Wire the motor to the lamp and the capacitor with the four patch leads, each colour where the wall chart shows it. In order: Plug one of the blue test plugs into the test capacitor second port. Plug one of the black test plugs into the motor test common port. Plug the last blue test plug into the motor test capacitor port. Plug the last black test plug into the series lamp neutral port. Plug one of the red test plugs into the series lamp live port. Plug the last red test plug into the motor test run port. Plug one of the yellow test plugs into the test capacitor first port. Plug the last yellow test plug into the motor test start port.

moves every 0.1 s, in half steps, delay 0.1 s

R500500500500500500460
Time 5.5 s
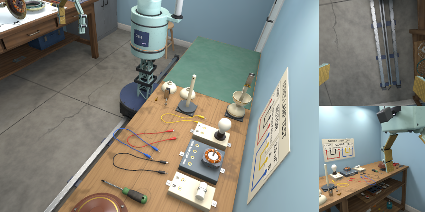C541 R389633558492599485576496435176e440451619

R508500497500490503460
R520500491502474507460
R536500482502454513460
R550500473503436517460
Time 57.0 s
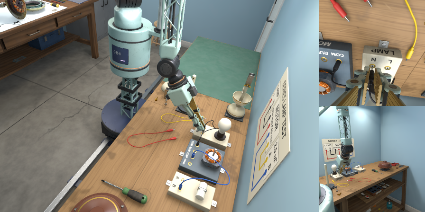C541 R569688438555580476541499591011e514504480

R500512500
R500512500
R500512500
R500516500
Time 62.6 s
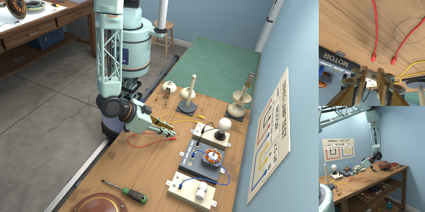C541 R532692428576561521473500596024e466532456

R511536503
R507532501
R506524500
R503516500
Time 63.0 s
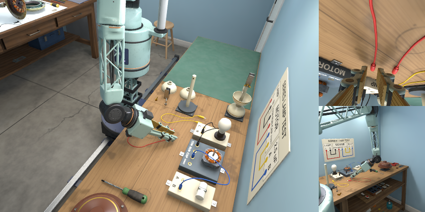C541 R533699428577560521474500597024e467537454

R501508501
R500502500
R500500500500500500500
hold
R500500500500500500476
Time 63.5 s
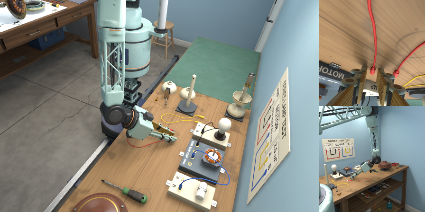C541 R534700428577560520474500597024e468539453

hold
hold
hold
hold
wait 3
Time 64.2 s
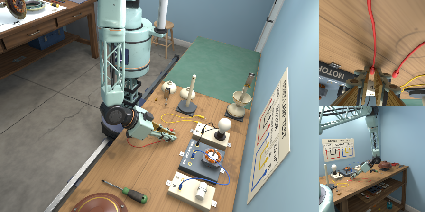C541 R534700428577560520474500597011e468539453

R499498499
R496486499499498501500
R494470497494498503500
R491452497492494506500
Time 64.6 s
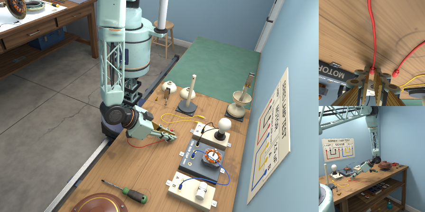C541 R533698428577561520474501596011e467535454

R490440499487488510500
R489426500479476519500
R490418502469464526500
R496420504461452535500
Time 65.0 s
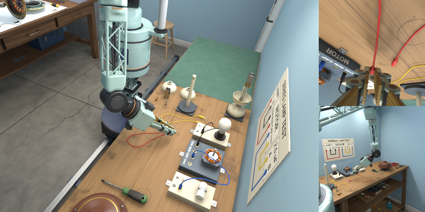C541 R531684428568570519462512592011e472515464

R502428507456442541500
R509440511454436542500
R513452512454434542500
R517462514454432539500
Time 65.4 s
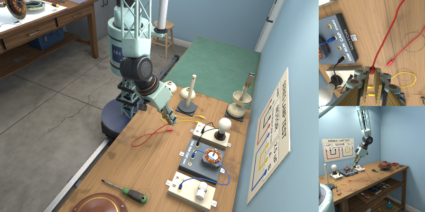C541 R531670430539591515424523561011e489492482

R520470519456430538500
R524476521457430533500
R527482523460430528500
R532488528464434521500
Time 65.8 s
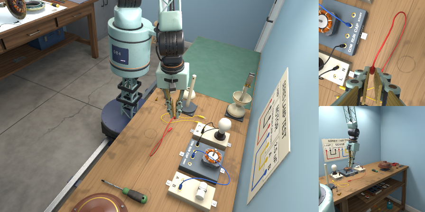C541 R535664434513599496401513507011e505479498

R535492530468442513500
R539498532472448506500
R546504536472458498500
R550510537476468491500
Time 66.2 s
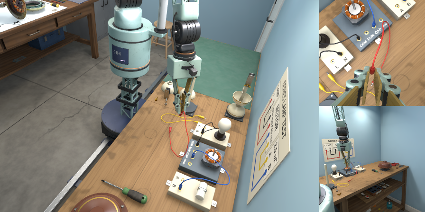C541 R543663440510597477407501464011e513474507

R550516534479466488500
R554524533483462489500
R553530529484456488500
R553536517486450486500
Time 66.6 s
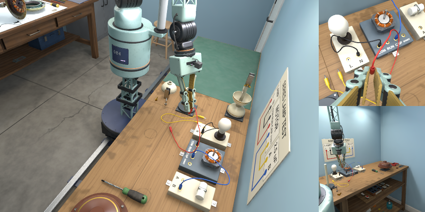C541 R554666447525591466420499440011e517477506

R554544510487444482500
R554552502491446480500
R552558495492454479500
R544556489494468483500
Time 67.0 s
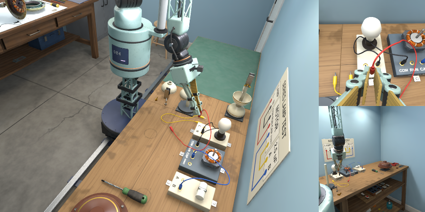C541 R566676449546584471448499414011e518491492

R531548488497482489500
R515528490498492493500
R504514493
hold
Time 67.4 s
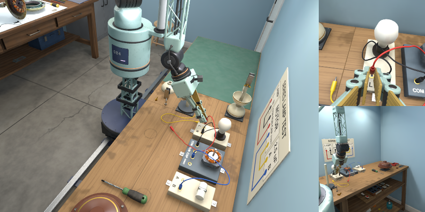C541 R573684447555580476459501409011e518500485

R499500499
hold
hold
R500504500
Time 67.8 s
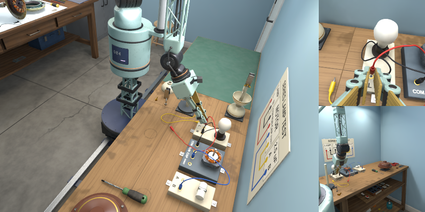C541 R573684447555580476459501409011e518500485

R500510500
R500512500
R499512499
R499510499
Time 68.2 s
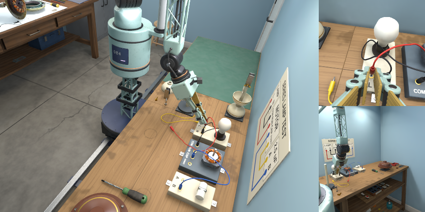C541 R573686447555580476459501409011e519502483

R500510500
R500510500
R500512500
R500512500
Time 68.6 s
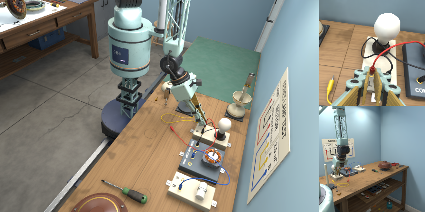C541 R573688447555580476459501409011e519504482

R500512500
R500514500
R500516500
R500516500
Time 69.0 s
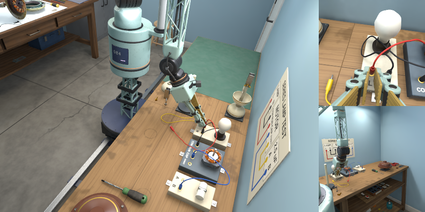C541 R573690447556579476459501409011e519506481

R500520500
R500520500
R500520500
R500526500
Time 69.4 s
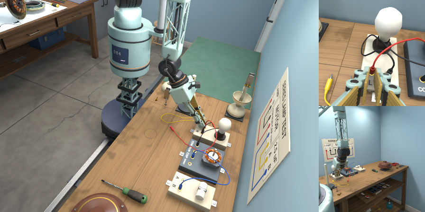C541 R573692447557578475459500409011e519508480

R500528500
R501502499500500500500
R500502500501502501500
hold
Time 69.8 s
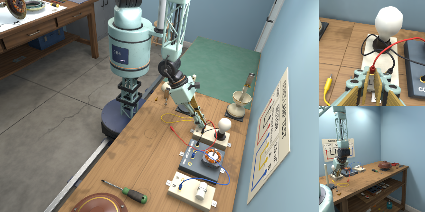C541 R573692447557578475460500408011e520508480

hold
R500502500500500500500
hold
R500502500500500503500
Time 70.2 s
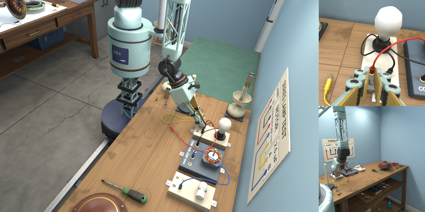C541 R573692447557579475459501409011e520508480

R500504500500502503500
R500510500
hold
hold
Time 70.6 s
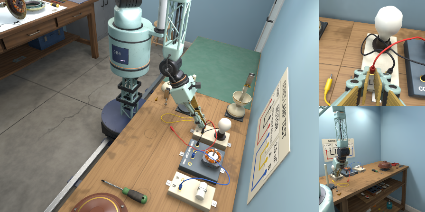C541 R573692447556579476459501409011e520508480

R499504501500500503513
R497498500
R496498502
hold
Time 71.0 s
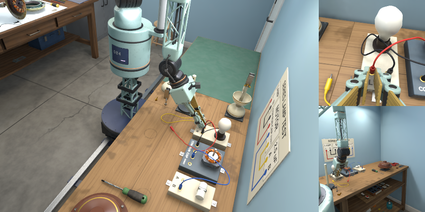C541 R572692447556579476459501409018e520507480

hold
R496498502
R493494504
R489488506500500503500
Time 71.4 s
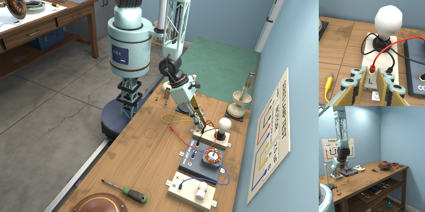C541 R571691447555580476459501409024e519507481

R479472508500502508500
R466458509502504516500
R461452507503508528500
R459456502505512541500
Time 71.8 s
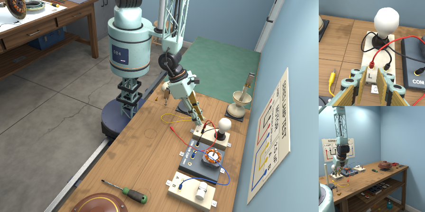C541 R566685449548584475457498410024e518495489

R465462497507512548500
R469470492507510548500
R476480488508508544500
R478484485508508544500
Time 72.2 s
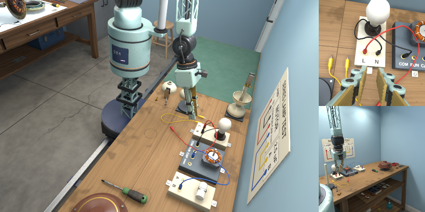C541 R558678448519595477453488413024e524485502

R477482475511514544500
R475482471515522545500
R476490479519530543500
R478494479521534539500
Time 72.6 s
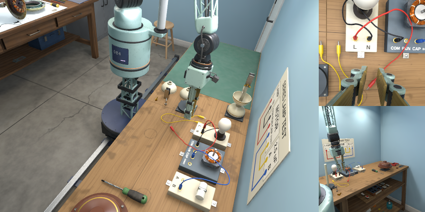C541 R553674444488598487447483417024e532489502

R477498478523536536500
R476500479529538533500
R478506482533540529500
R480510483536540523500
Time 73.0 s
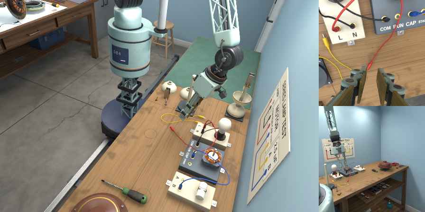C541 R548673440464592514430483430024e537507490

R480514486537538519500
R481520490540536516500
R481526493540532513500
R483534495538528509500
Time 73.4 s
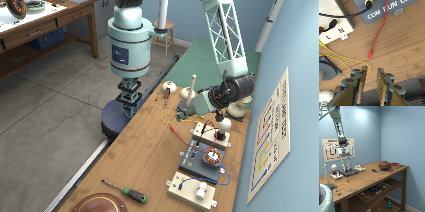C541 R544675438461581545416489446024e535527476

R486538500538524506500
R490540504533518504500
R493534507523512502500
R494520506511506503500
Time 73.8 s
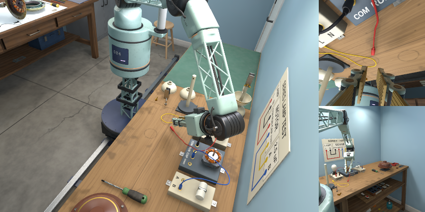C541 R541683437468562571408498461024e529559461

hold
hold
hold
hold
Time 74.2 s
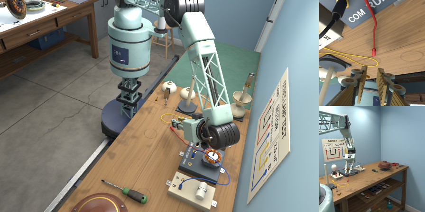C541 R541685438469560574407498462024e529562461

hold
R500508503
R497518506
R496528510501500499500
R495534511500498497500
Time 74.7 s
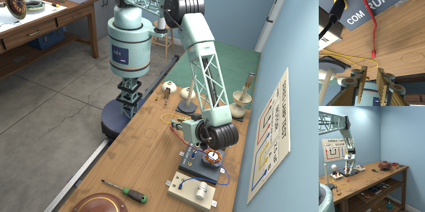C541 R540688439469560574408499462024e529564460

R495538514
R496538513
R496536510
R496532507
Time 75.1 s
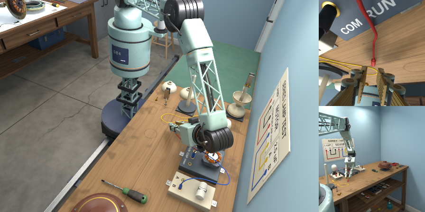C541 R539696442469560574408500461024e530567460

R499524504499500499500
R500516503
R499508501
R500502500
